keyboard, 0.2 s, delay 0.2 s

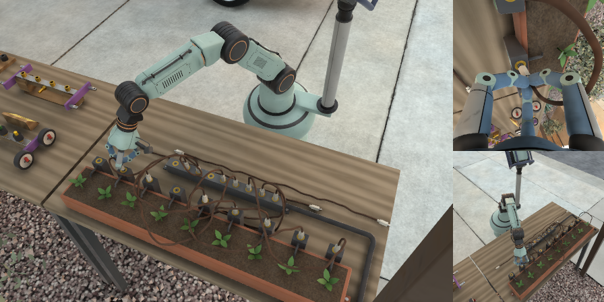R -374 920 728, -34 92 -20, -79 -39 -47, 1, tips 0 -7 130, 8 3 134, -10 3 134. Base. Camera 1908, -3 77 64, 100 3 0

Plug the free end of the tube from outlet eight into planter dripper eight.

> x1
